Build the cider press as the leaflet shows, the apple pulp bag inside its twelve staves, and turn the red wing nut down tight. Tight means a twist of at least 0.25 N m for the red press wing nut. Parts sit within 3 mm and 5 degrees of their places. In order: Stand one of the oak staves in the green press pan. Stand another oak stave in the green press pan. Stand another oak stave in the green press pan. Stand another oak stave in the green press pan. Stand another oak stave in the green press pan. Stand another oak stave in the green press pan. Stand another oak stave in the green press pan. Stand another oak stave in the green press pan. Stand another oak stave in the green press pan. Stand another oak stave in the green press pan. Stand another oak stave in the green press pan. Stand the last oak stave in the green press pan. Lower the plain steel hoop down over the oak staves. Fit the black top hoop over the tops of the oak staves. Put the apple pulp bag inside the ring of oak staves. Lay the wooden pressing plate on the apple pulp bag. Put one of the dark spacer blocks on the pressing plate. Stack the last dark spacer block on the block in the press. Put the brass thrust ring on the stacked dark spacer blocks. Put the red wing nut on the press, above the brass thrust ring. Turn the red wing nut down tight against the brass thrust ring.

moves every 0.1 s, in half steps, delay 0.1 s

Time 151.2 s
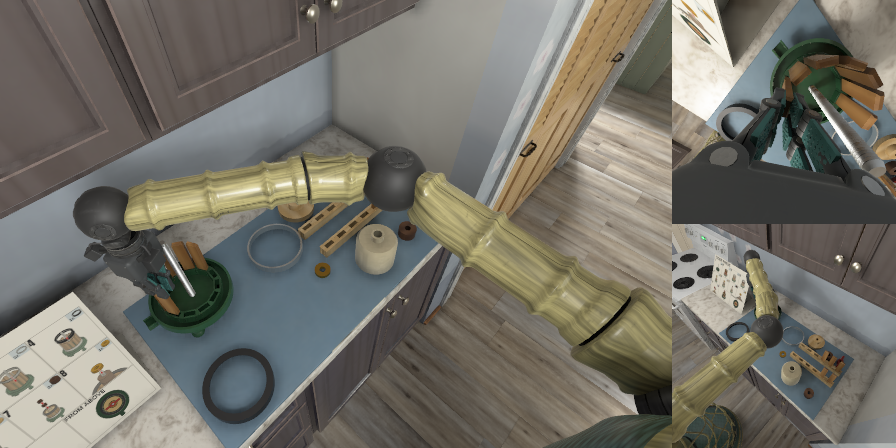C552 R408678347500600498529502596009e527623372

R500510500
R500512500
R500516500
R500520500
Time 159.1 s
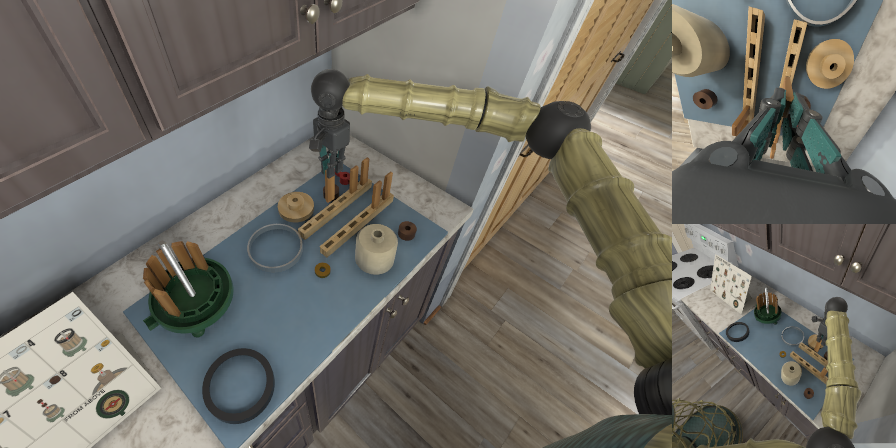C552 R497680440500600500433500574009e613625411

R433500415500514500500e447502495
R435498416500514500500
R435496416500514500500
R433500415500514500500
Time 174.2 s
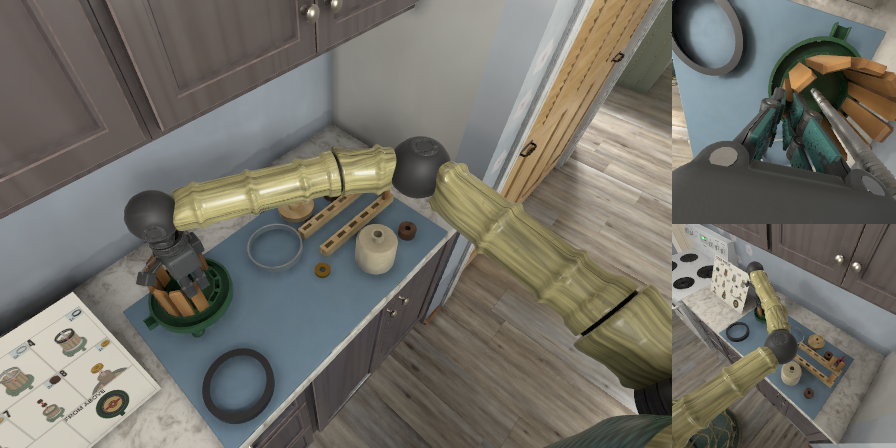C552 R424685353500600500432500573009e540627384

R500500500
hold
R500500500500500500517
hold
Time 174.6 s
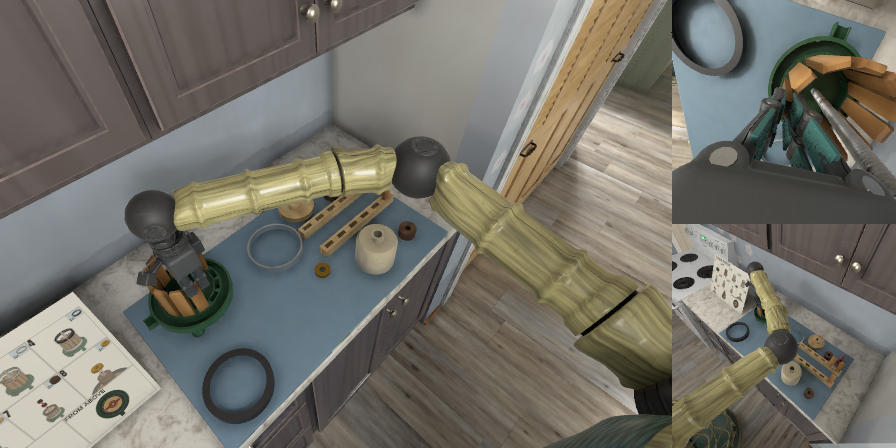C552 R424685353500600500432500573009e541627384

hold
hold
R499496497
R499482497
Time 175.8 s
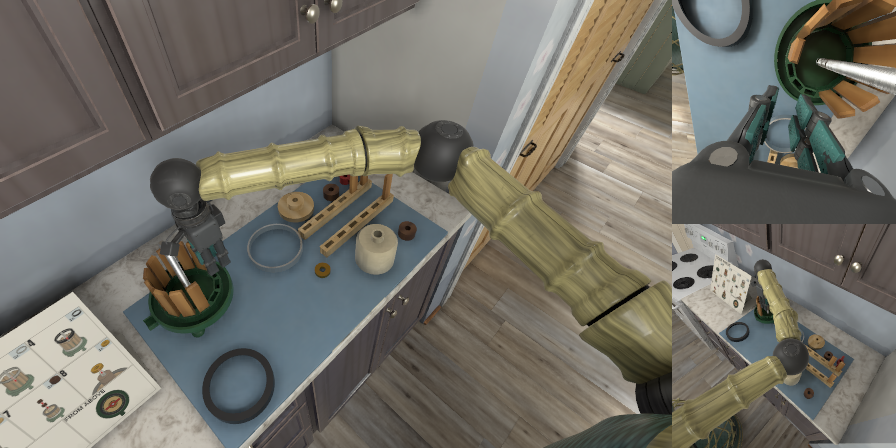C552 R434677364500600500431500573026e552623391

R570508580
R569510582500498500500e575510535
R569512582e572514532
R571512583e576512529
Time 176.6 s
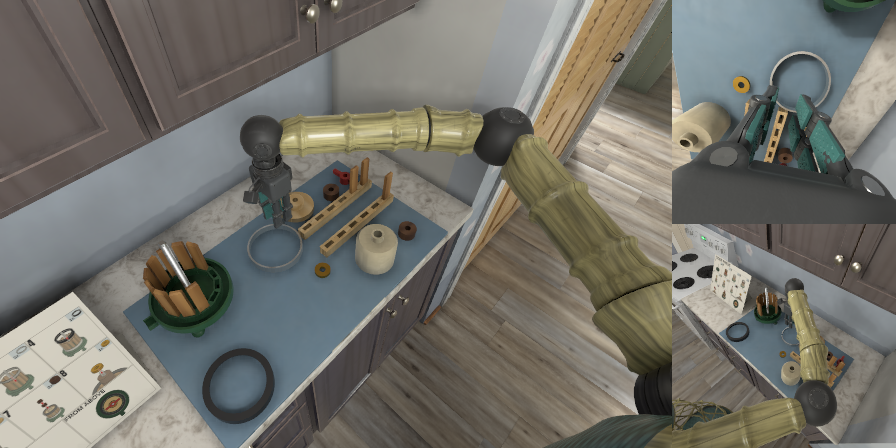C552 R466681403500600500430500571026e585626406

R569512582500498500500
R569510582
R570514580
R569510582
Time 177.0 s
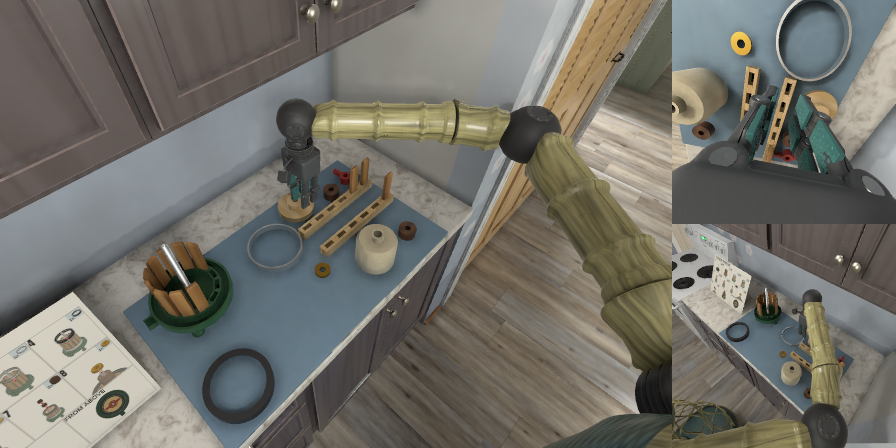C552 R481684421500600500429500571026e600628409

R569510582e558510506
R569510582500498500500e552510504
R569512582e550510503
R567510581
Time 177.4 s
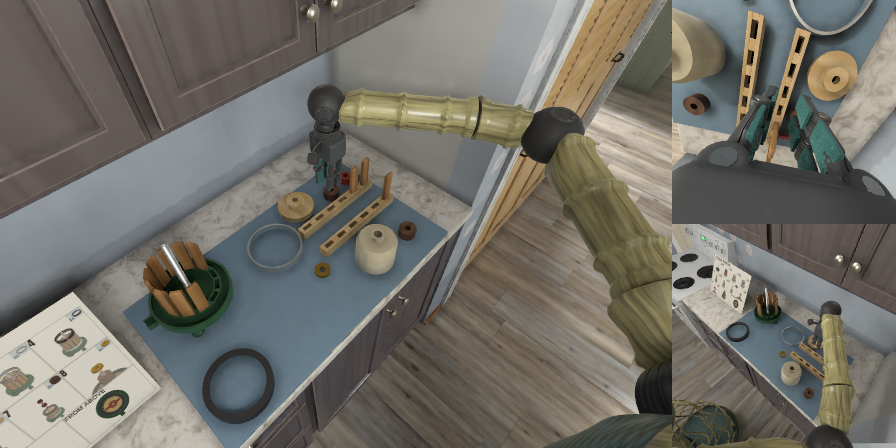C552 R497687439499600499429500570026e613629411

R567510581501500498500
R562512570
R552508559
R535504541500498500500
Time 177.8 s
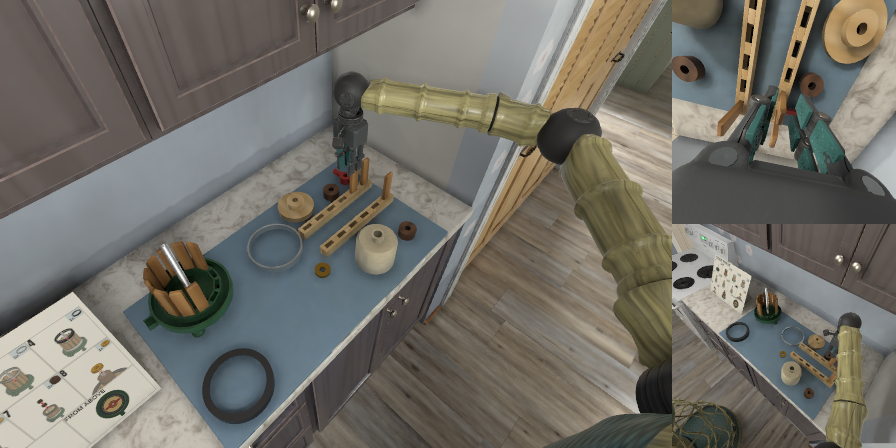C552 R511689456500600500428500570026e622630411

R522500526
R508500510
hold
hold
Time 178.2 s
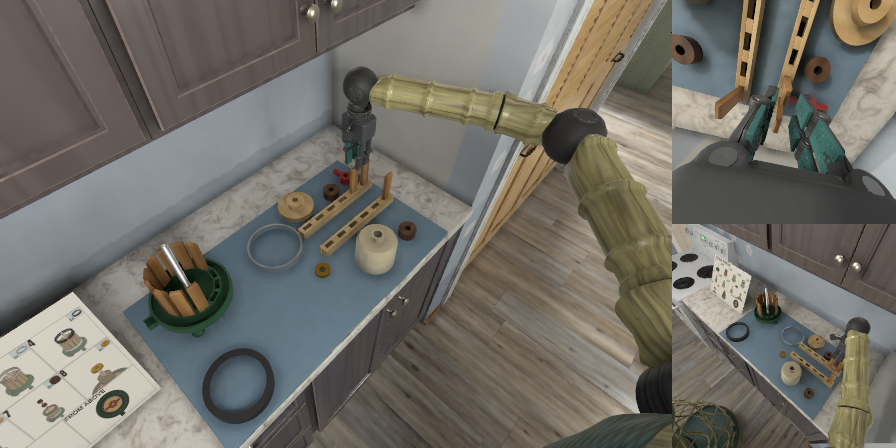C552 R515690461500600499428500569026e625630411

hold
hold
R501508498
R499516497
R498526499e501520498
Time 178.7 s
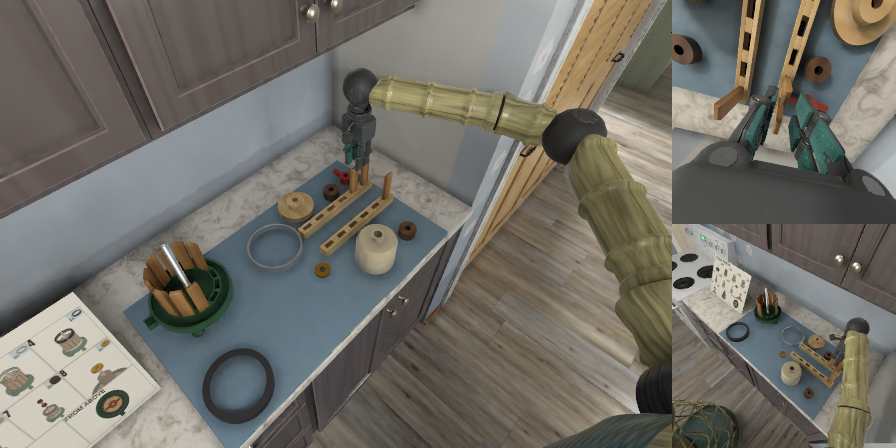C552 R515691461500600500428500569026e625630411

R498532499e497520501
R498526499
R499514497
hold
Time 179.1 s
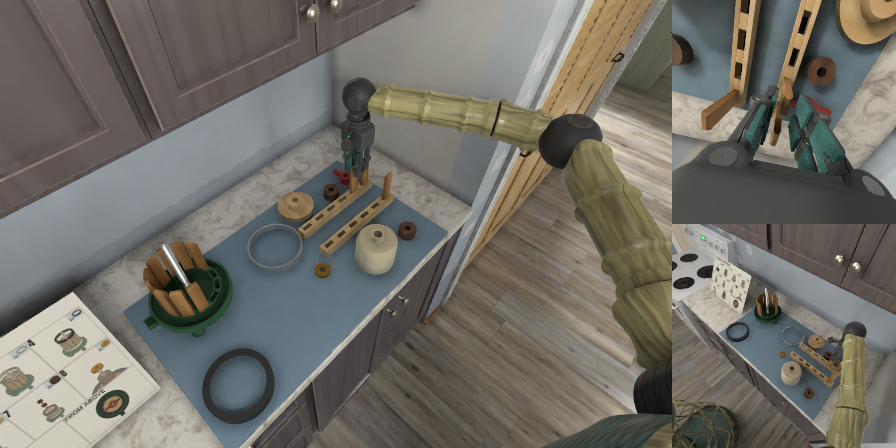C552 R515697461500600499428500569026e624633411

hold
hold
R498500499500502500474
hold
hold
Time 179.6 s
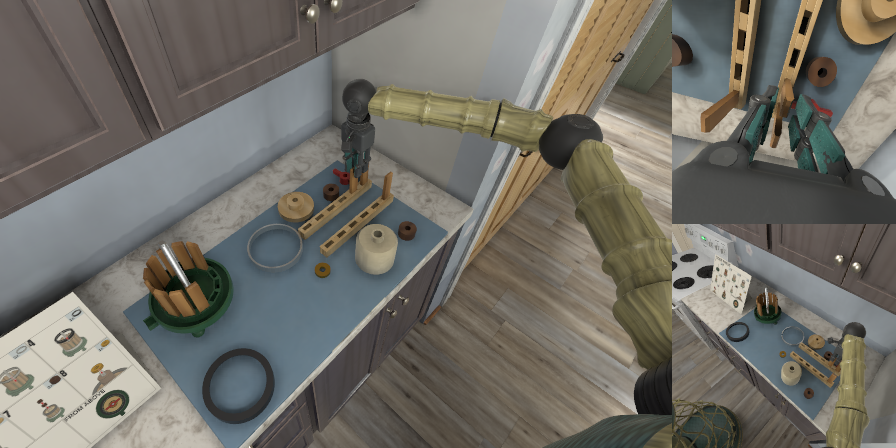C552 R515698461500600500428500570026e625633411

hold
hold
hold
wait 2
R500482500
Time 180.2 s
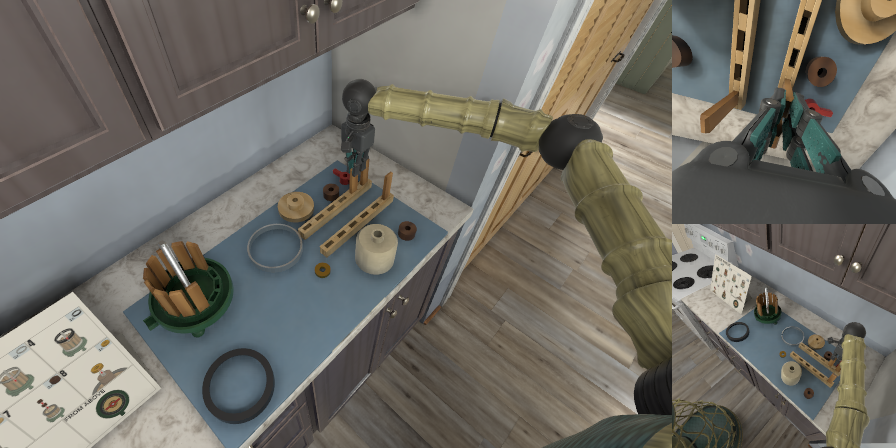C552 R515698461500600499429500570009e624633411

R498466499
R498448496
R493436489501498498500
R478440474501496498500
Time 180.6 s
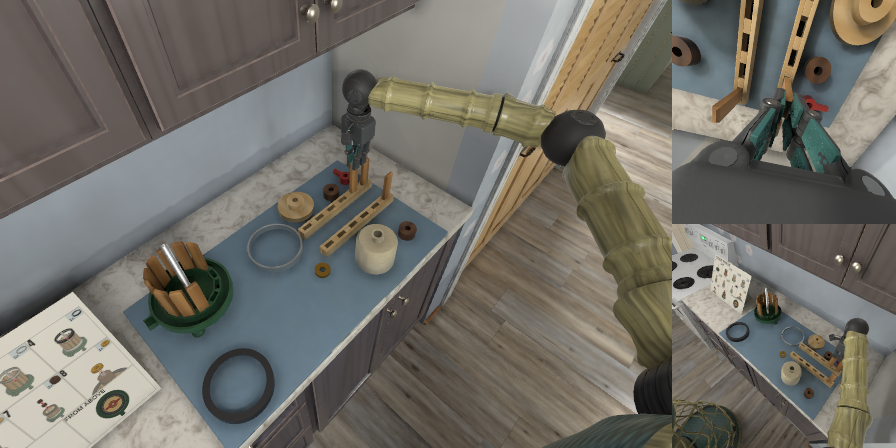C552 R514690461500600500428500570009e625631411

R461450457500494500500
R447462442500492500500e472488499
R439466433500490500500e462490500
R434478425500488500500e455494500
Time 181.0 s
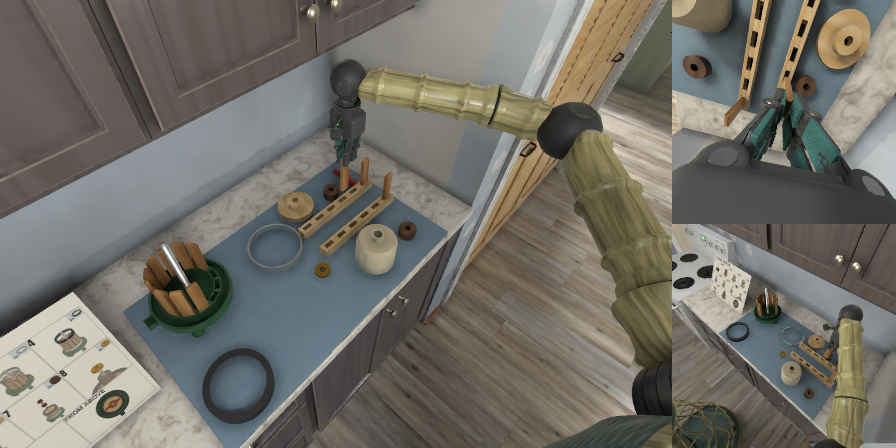C552 R507680453500600500425500567009e621626411

R431488423500488500500e456496498
R430500420500488500500e447500497
R431500423500488500500e446500496
R431500423498488499500
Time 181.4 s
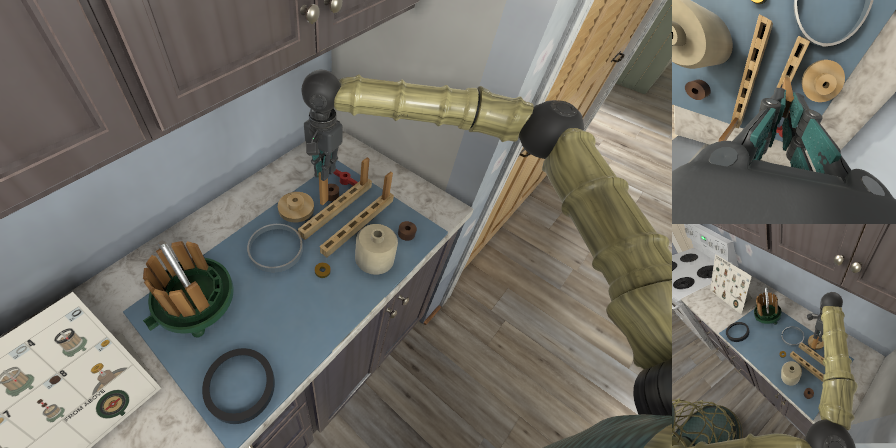C552 R492677436500600501420500560009e611625410

R431496423499488502500
R432500421500488500500
R433498422500488500500
R431500423499488502500e439504488
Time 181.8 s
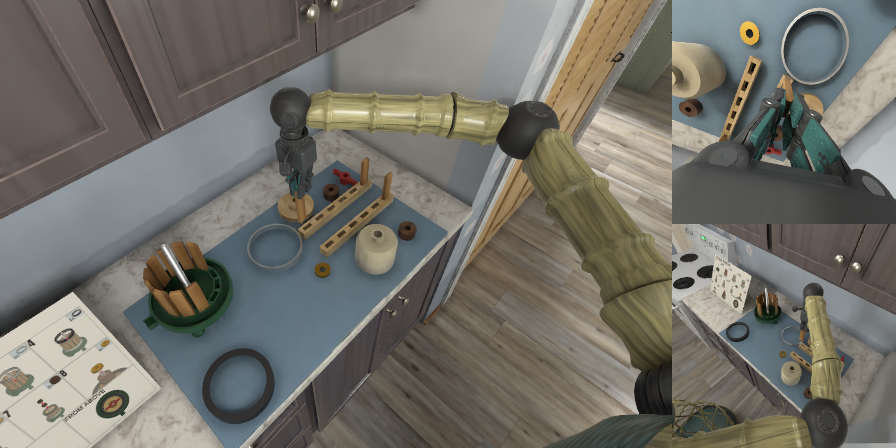C552 R476677417501600500414500551009e598624409

R431500423499488502500e436506485
R431500423500488500500e431504482
R431498423500490500500
R432498421500490500500
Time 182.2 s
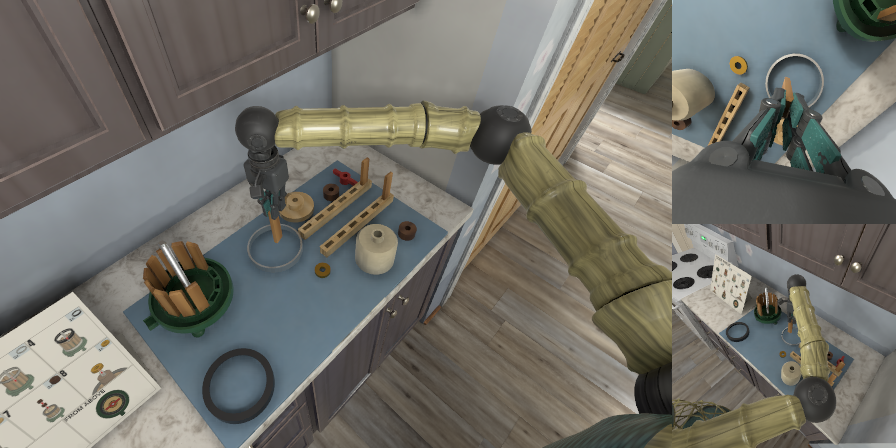C552 R461678400500600500410500543009e583625406

R432498421500488500500
R431498423499488502500
R431500426501488503500e429506469
R432500424502488501500
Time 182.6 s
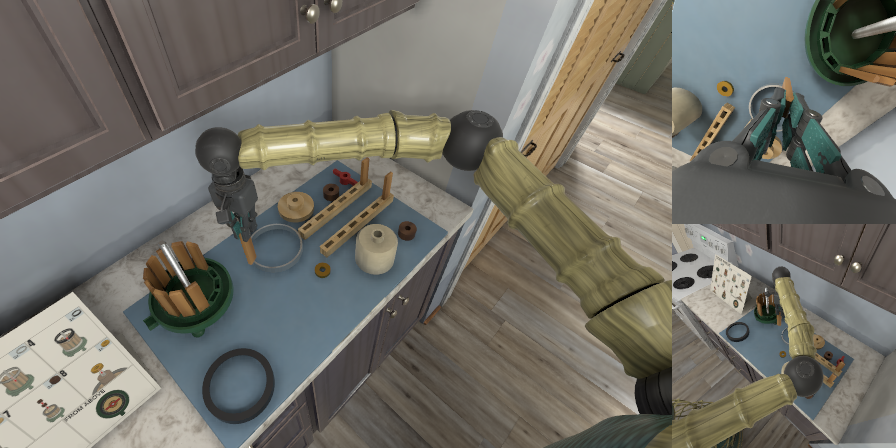C552 R446677384500600499406501535009e567624400

R434500425500490500500
R440496431
R449498442
R466498460501498503500
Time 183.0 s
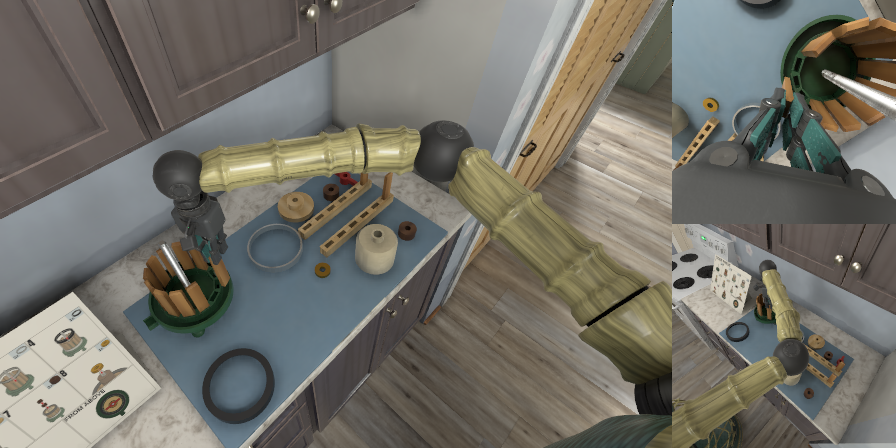C552 R432677368501600500405501530009e552624392

R480498475
R492498490
hold
R500500500
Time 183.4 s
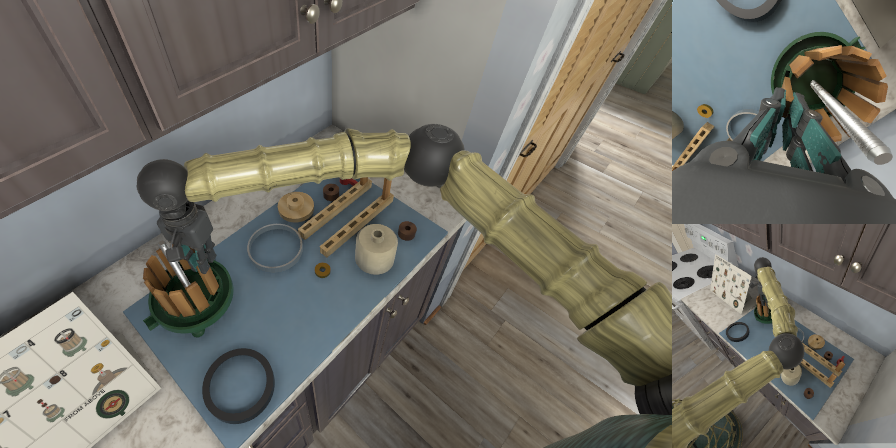C552 R428677364500600500404500529009e547623388

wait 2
R498502492
R498504485
R498502485
R498500489
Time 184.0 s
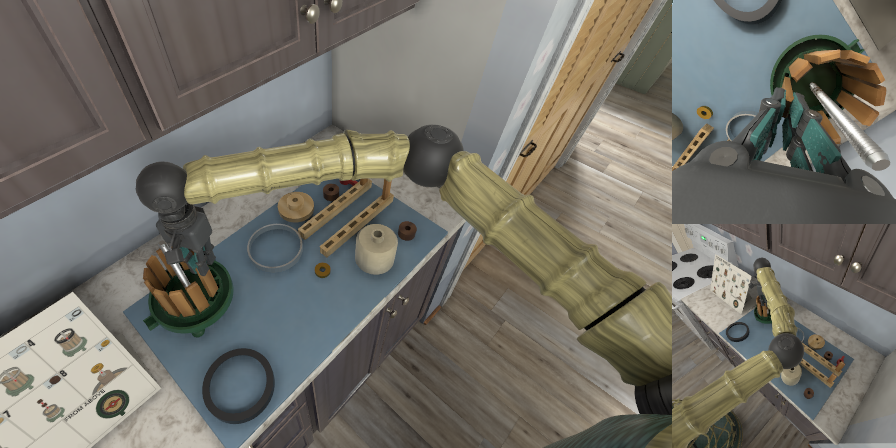C552 R428678362500600500404500529009e546623388

R498502496
R500506500
R500510500
R501512498
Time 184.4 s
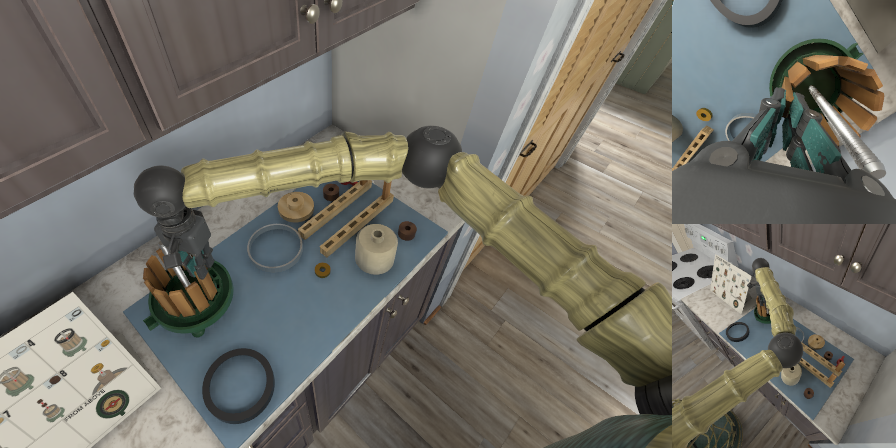C552 R427678361500600500404500529009e546624387

R501518498e496516500
R500522500
R500522500
R500518500
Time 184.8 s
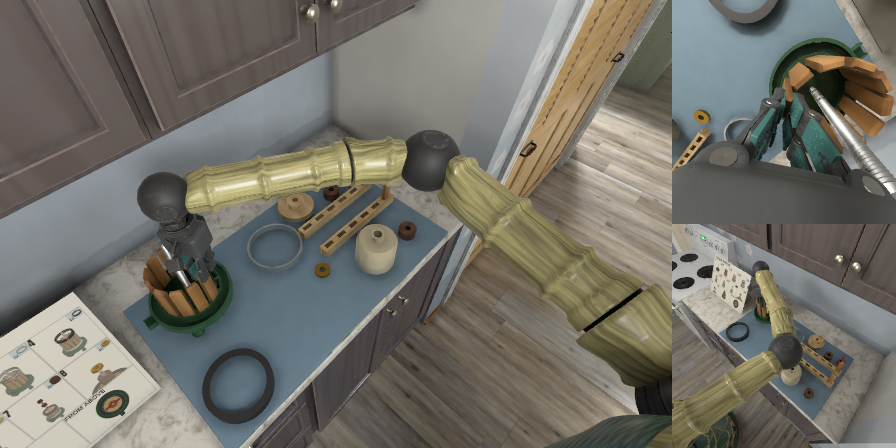C552 R427682361500600500404500529009e546626388

R499512497
R499506497
hold
hold
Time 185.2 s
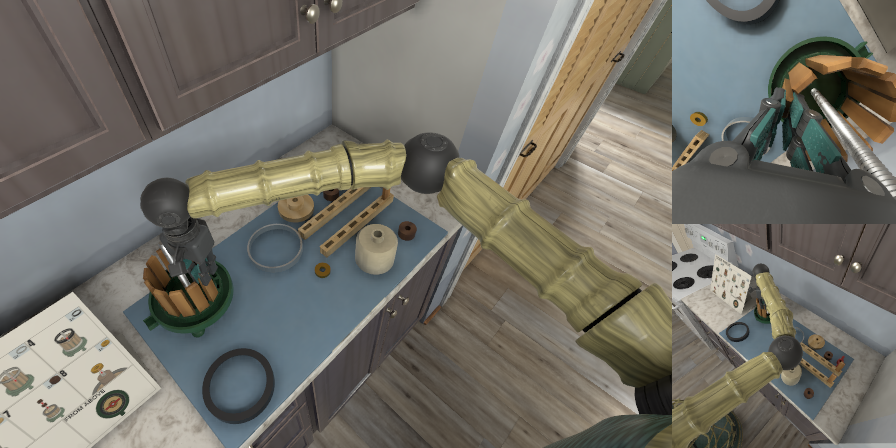C552 R427685361500600500404500529009e545628388

R500500500498500499517
hold
hold
hold
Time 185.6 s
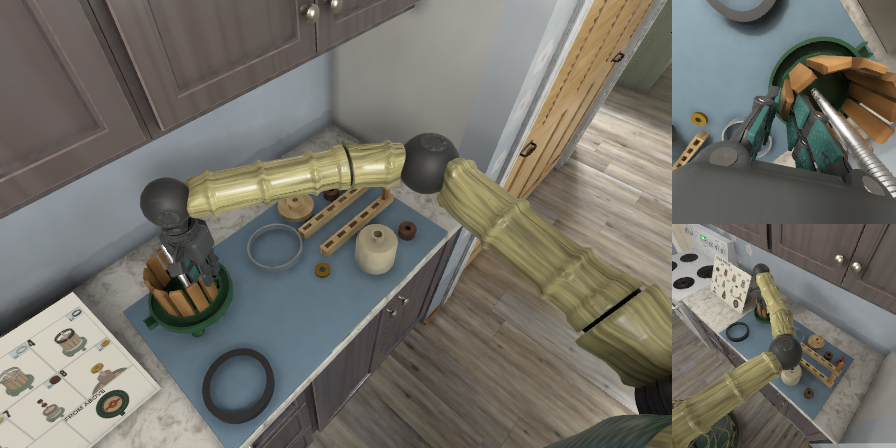C552 R427685361500600500404500529021e545628388

R500490500
R500476500
R502464501
R506462502
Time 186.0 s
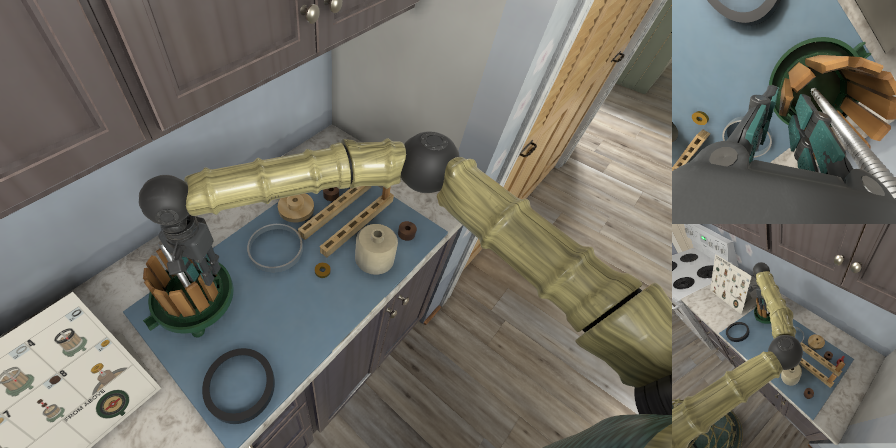C552 R427683361500600500404500529026e545626387

R520472513500502500500
R541486533500506500500
R559498552500508500500e559506537
R573504560500508500500
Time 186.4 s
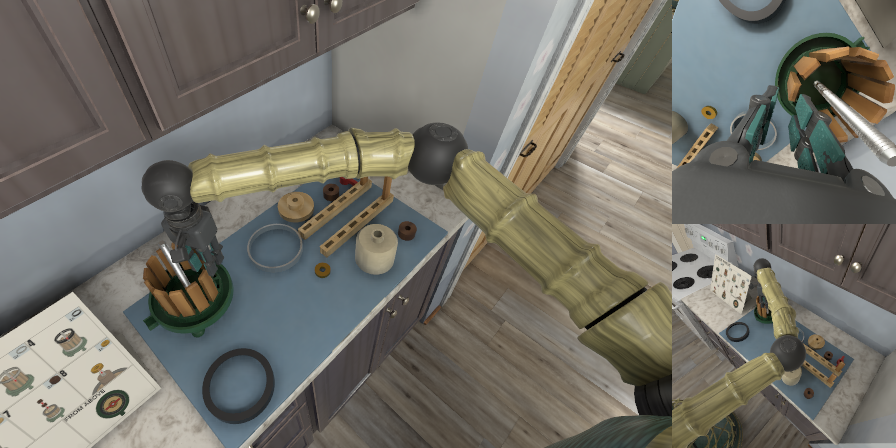C552 R432677364500600500405500531026e550623391

R580508565500508500500
R580506565500510500500
R580508565498510499500
R580510565499510497500e580512531
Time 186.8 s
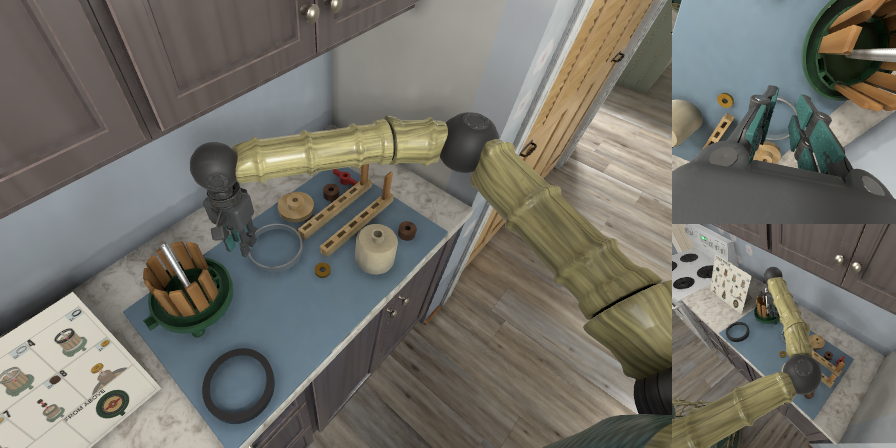C552 R446678377499600500407499536026e568624400

R581512566499510497500
R580510565500510500500
R580508565500510500500
R580508565499510497500
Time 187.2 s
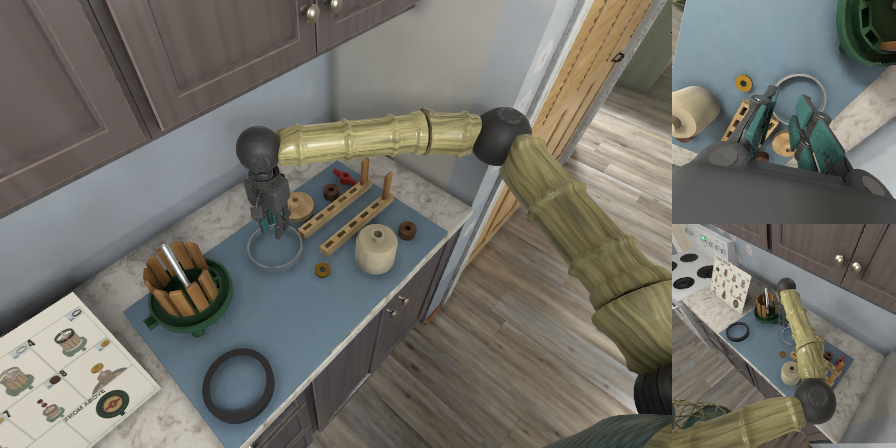C552 R464681391500600500410500544026e587626407

R580510565499510497500
R579510566500510500500e580512513
R580510565500508500500e579514510
R581510566500508500500e581510506
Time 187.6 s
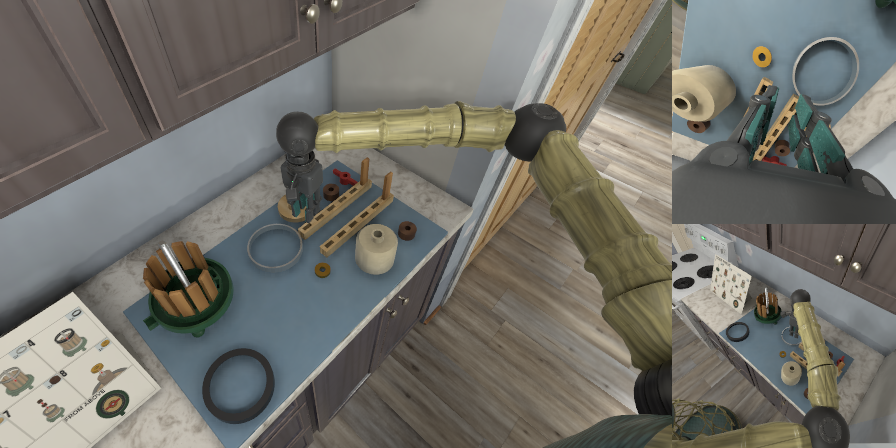C552 R481683406500600500414500550026e605627410

R580510565501510498500e576504503
R580508565501510498500e573504501
R578506564500510500500e574506499
R580510565500510500500
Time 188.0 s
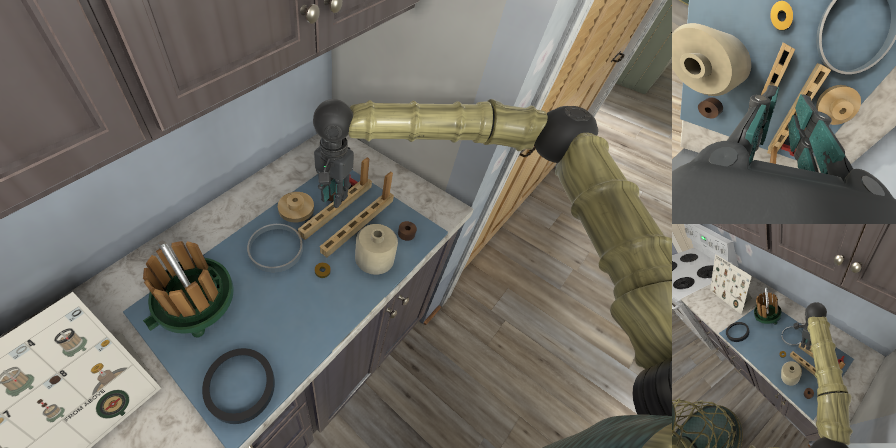C552 R499685421500600500417500556026e622629411

R580512565500510500500
R580510565500510500500
R580508565501510498500e559508493
R581508563501510498500
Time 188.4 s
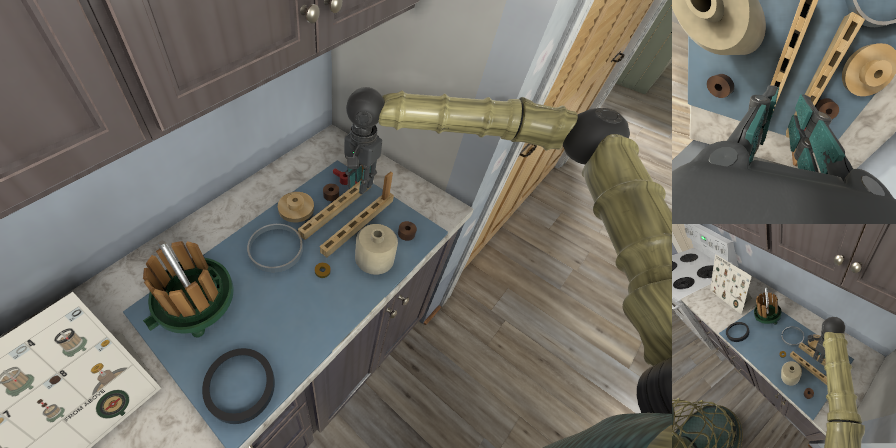C552 R516687435499600500422499562026e637629410

R574508559500508500500
R564506552500508500500
R548504540501506498500
R532500525501504498500
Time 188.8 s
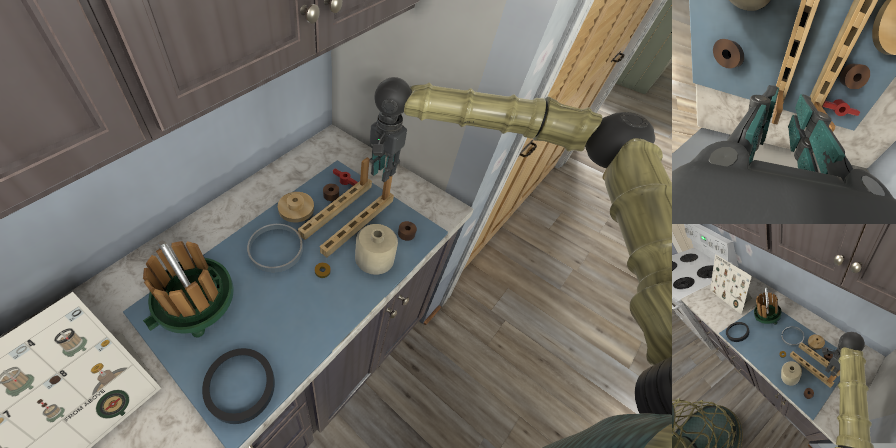C552 R535690451499600500427500568026e648630408

R516498512
R507500504
hold
hold
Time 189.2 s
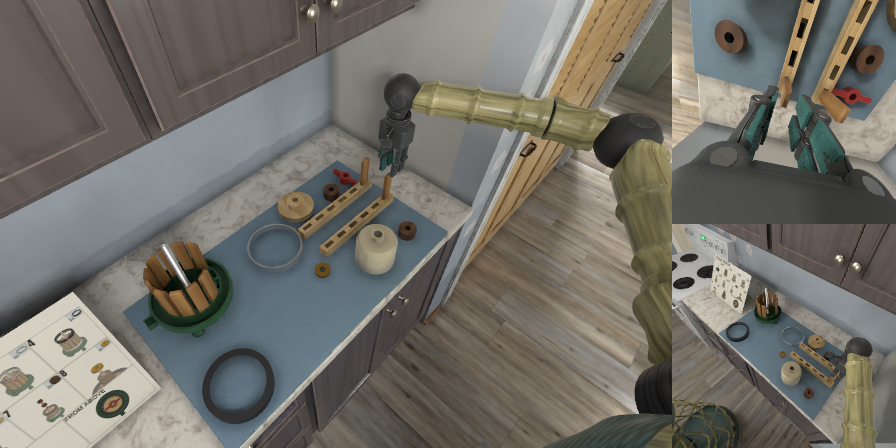C552 R539690455500600500428500569026e651630407

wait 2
R498508499
R498516499
R498526499
R500532500
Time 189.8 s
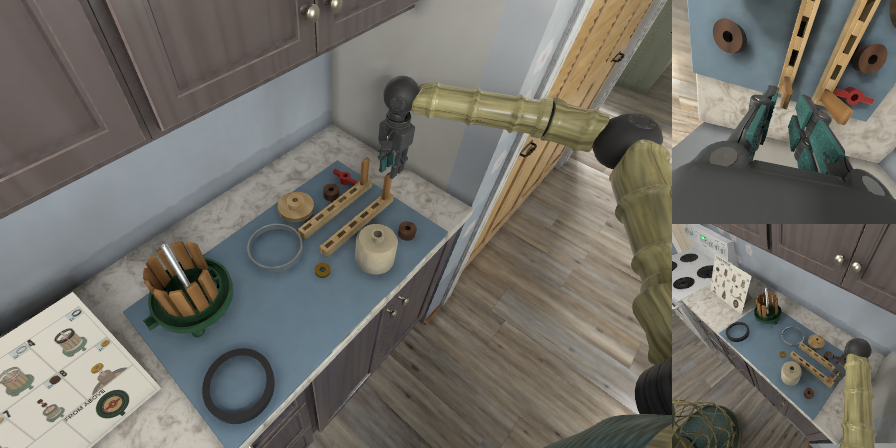C552 R539691455500600500428500569026e651630407

R501528498
R499516497500502500500
R498504499
hold
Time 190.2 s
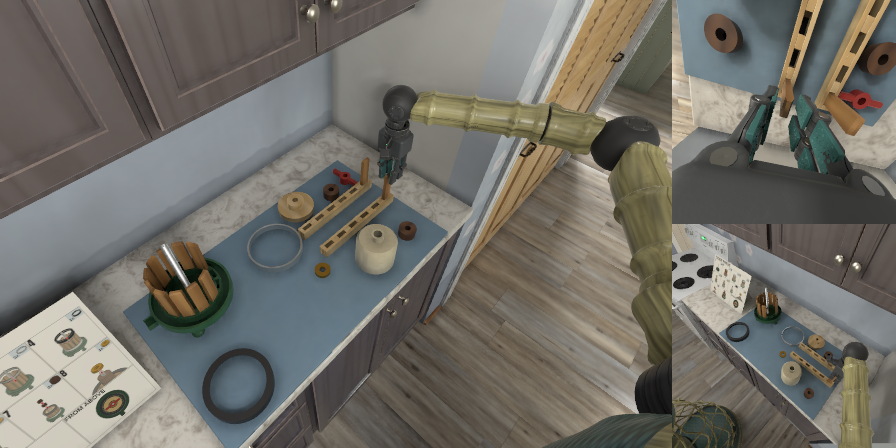C552 R540698455500600500428500570026e650632407

hold
R499498497500500500474
hold
hold
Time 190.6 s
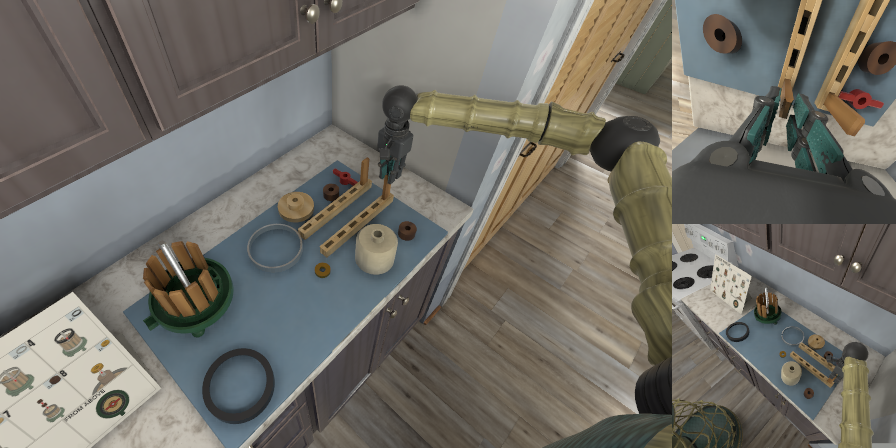C552 R539698455500600500429500570011e650632407

hold
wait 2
R498482499
R498466499e502498497
R498448496500498500500
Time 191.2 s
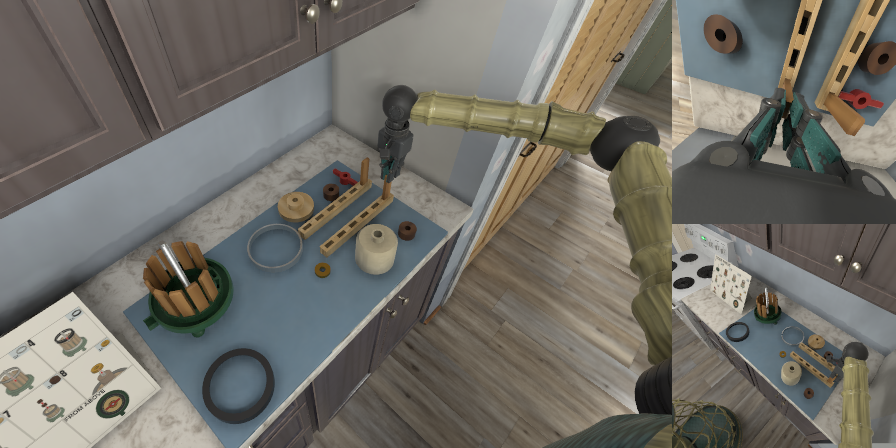C552 R539697455500600500429500570009e650631407

R495440492
R476442482500494500500
R455452469500488500500
R436460455501484498500
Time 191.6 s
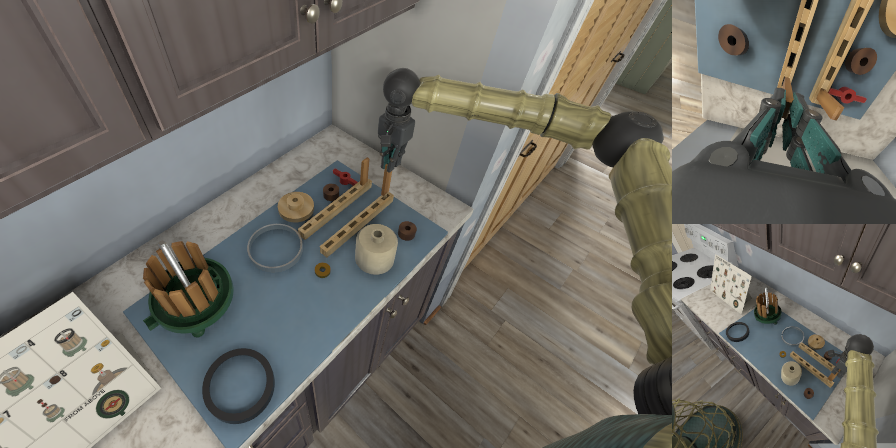C552 R539686454500600500428500569009e650629407

R424466445500480500500e443492511
R417478440500478500500e436500511
R415492439500476500500
R415498439500476500500
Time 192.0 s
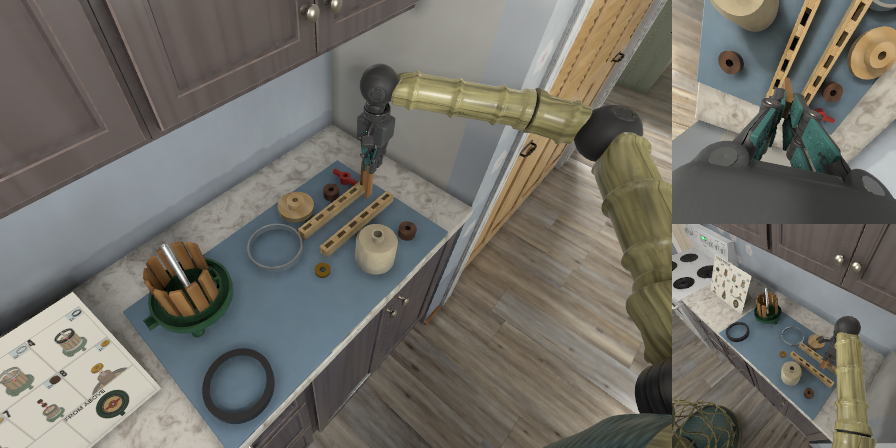C552 R522678442500600500418500557009e638627410

R415500439500478500500
R414498438500478500500
R414498438499476502500
R414496438499476502500e423500498
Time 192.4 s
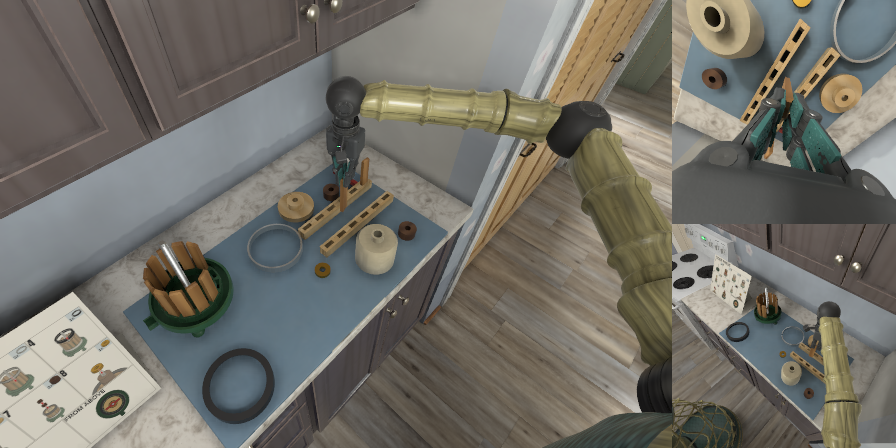C552 R506678431500600500410500544009e623625411

R415498439500478500500e422502496
R416498438500478500500e419502494
R415496439500476500500e418500491
R416500438500476500500
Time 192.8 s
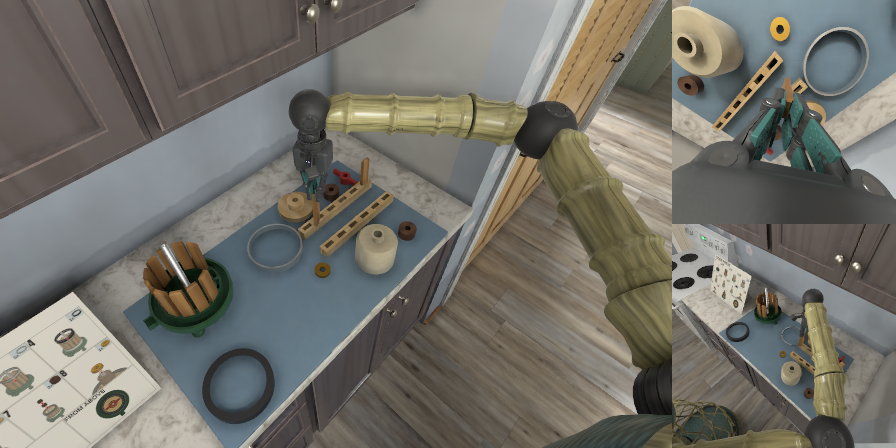C552 R485677416500600500403501525009e605625410

R415500437501478503500
R414500438501478503500
R415498439500476500500
R415498439500476500500e415504474
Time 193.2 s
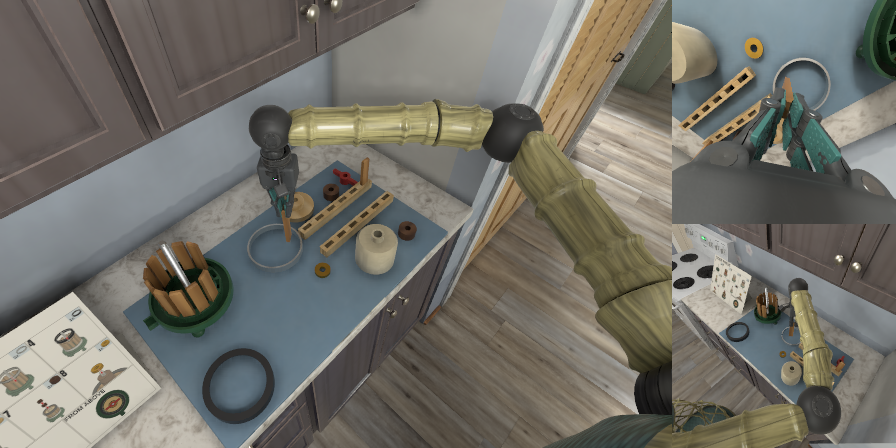C552 R466678402500600500400500508009e587625407

R414498438502478501500
R416500438502478501500
R418498439499478502500
R420498442499480502500
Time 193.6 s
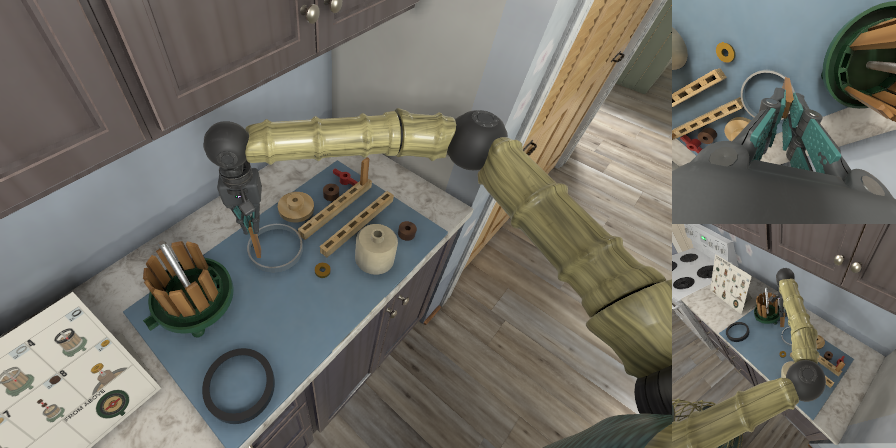C552 R450678391501600500400501493009e568624400

R425498446502482501500
R434500451502488501500e432502462
R444500457e441506465
R460498470e461506475
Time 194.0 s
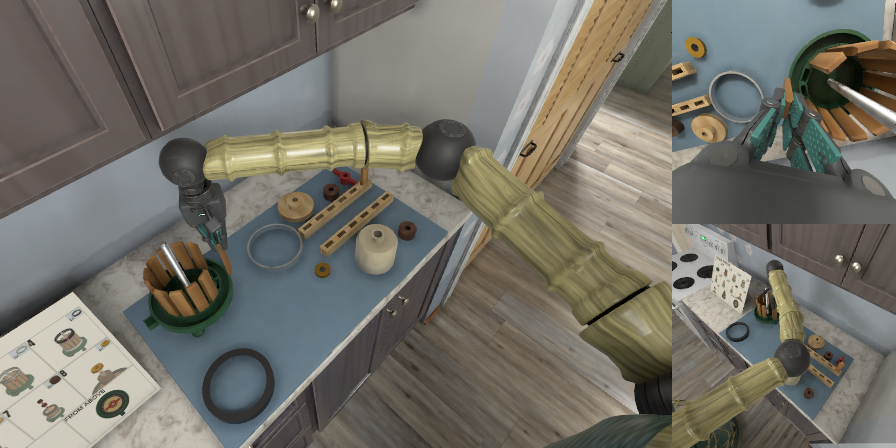C552 R433678378501600500402501478009e552624391

R474496481e475502484
R489498491e488496493
R498502496e497498498
hold
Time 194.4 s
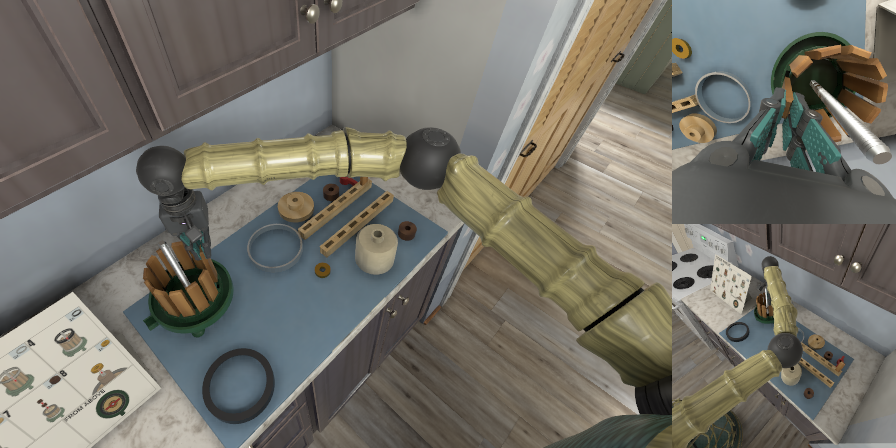C552 R425678372500600500403500477009e545624387

hold
hold
R504500490
R505502484
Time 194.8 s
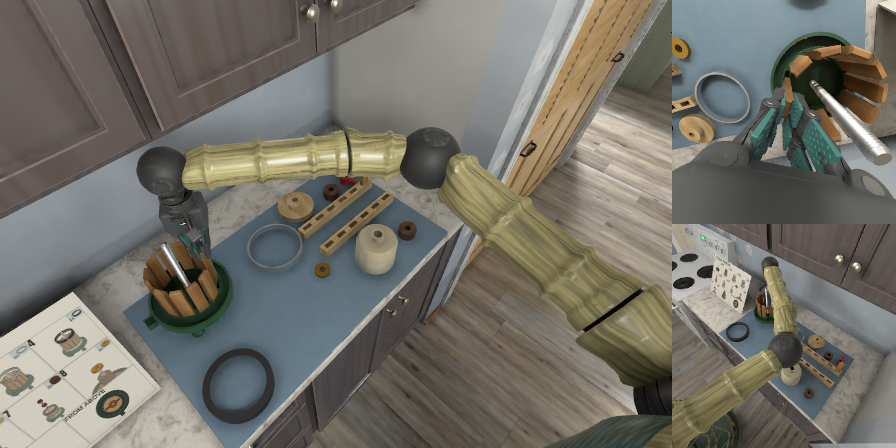C552 R425678372500600500403500477009e545624387

R504502486
R504502490
hold
R501506498
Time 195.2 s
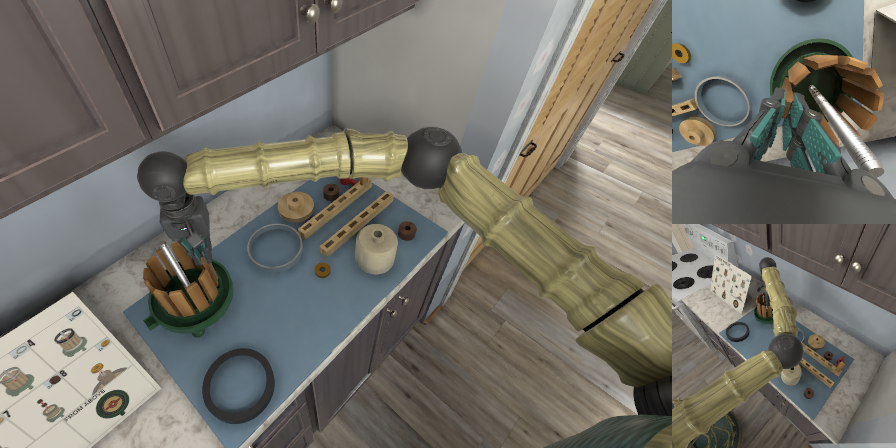C552 R426678369500600500403500477009e546624388

R500510500
R498514499
R498518499
R501522498
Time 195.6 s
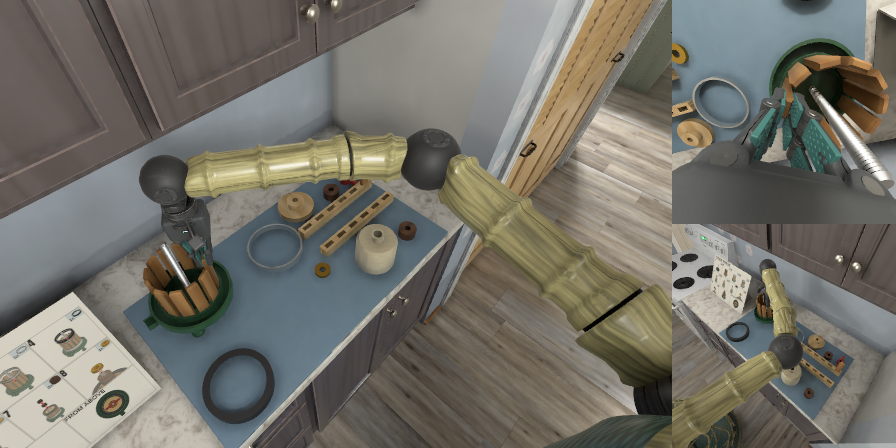C552 R426681369500600500403500477009e546625388

R501522498
R501518498
R500510500
R498504499
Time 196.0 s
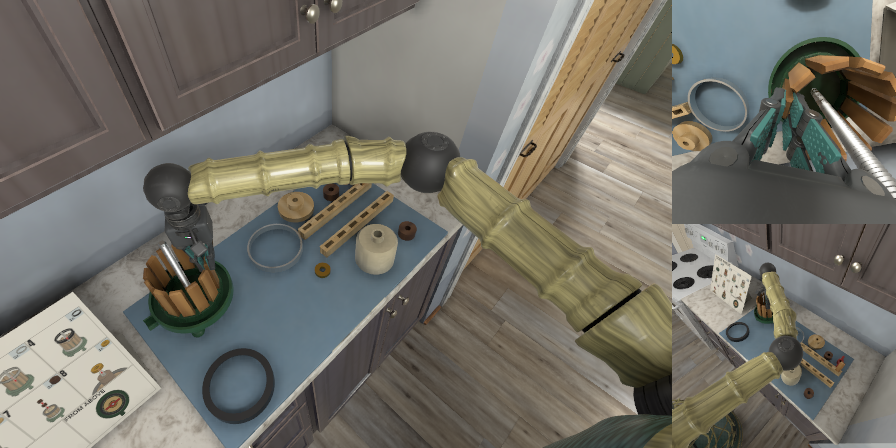C552 R426685369500600500403500477009e546627388

hold
R501500498
hold
hold
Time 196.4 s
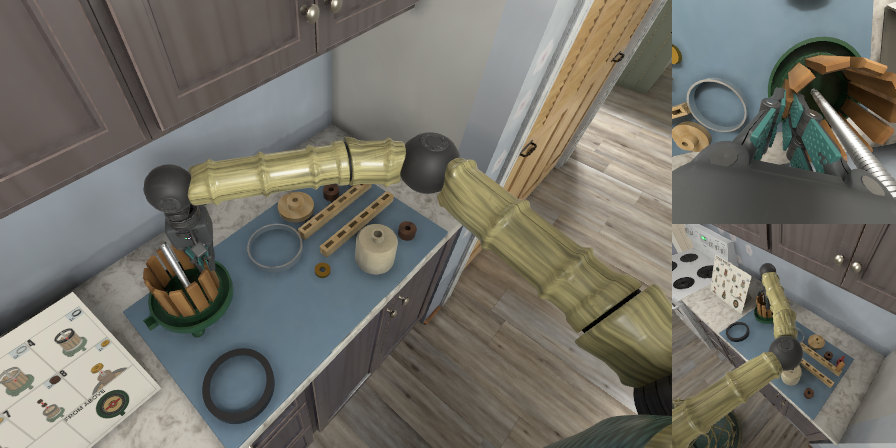C552 R426685369500600500403500477009e546628388

R500500500500500500517
hold
hold
hold
